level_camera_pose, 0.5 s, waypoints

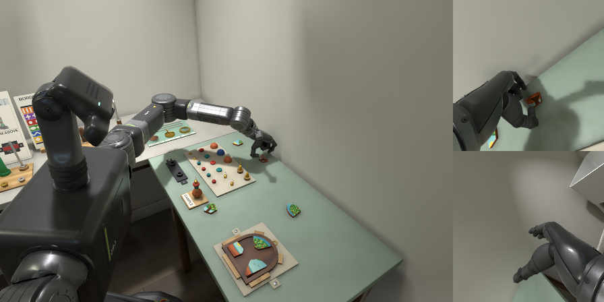R 114 419 123, 51 -9 85, 86 0 -52, 96, tips 15 -12 123, 21 106 124, 4 106 125, -13 107 122, -28 104 102. L 142 658 929, 0 100 0, -88 0 -47, 28, tips 16 -17 106, 16 -77 108, 6 -44 74, -10 -40 66, -21 -39 59. Base. Camera 678, -1 56 83, 100 2 0
R528605281551491585586500448096t500500500i500500500m500500500r500500500l500500500 L536664482500600500412500453028t500500500i500500500m500500500r500500500l500500500 B500500500

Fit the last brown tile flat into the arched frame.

L536670482500600500411500454028
